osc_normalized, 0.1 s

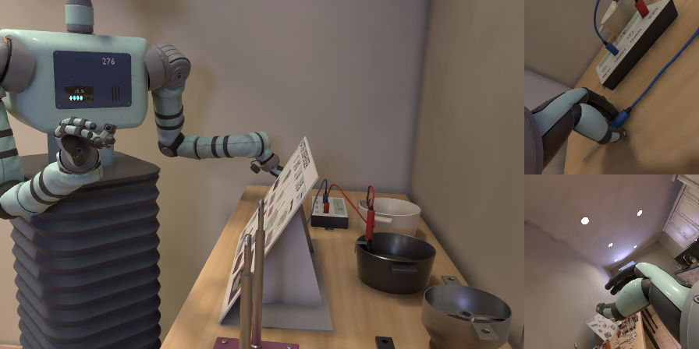R 491 -176 316, 97 21 14, 11 -85 52, 26, tips 13 20 104, 18 59 106, 4 59 105. L 185 560 13, -5 9 -99, -69 -72 -3, 23, tips 13 -22 105, 18 -57 106, 4 -57 106. Base. Camera 1208 -490 438, -72 66 -23, 67 74 4

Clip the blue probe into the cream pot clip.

[0.000, 0.000, 0.000, 0.000, 0.000, 0.000, 0.35, 0.000, 0.000, 0.000, 0.000, 0.000, 0.000, 0.000, 0.000, 0.000, 0.001, -0.003, -0.001, 0.000, 0.000, 0.000, 0.45, 0.000, 0.000, 0.000, 0.000, 0.000, 0.000, 0.000, 0.000, 0.000, 0.000, 0.000, 0.000]
